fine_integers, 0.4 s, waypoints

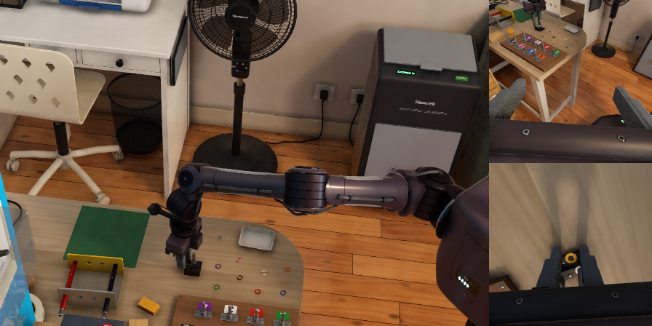R 487 -603 24, 0 -1 -100, -88 -47 0, 21. L 393 88 251, -14 -91 -40, -98 17 -4, 110. Camera 1197 416 1577, -47 -54 -70, -78 62 5
48749,-60278,2369,26892,-16133,97,2132,39319,8820,25070,13382,-16293,9201,11000

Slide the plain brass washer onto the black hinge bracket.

48564,-59770,1612,26891,-16128,92,2132,39335,8822,25064,13377,-16294,9215,11000
